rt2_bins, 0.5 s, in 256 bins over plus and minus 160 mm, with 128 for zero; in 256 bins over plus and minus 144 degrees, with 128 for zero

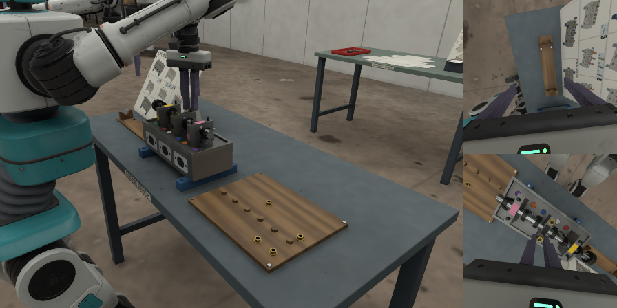R 460 -63 180, 0 -1 -100, -29 96 0, 19. L 443 324 215, 0 0 -100, 99 -15 0, 128. Base. Camera -178 -865 504, 65 63 -43, 70 -71 1

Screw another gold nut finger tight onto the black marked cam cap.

0 128 128 128 128 128 184 217 128 128 128 128 128 128 0 128 128 128
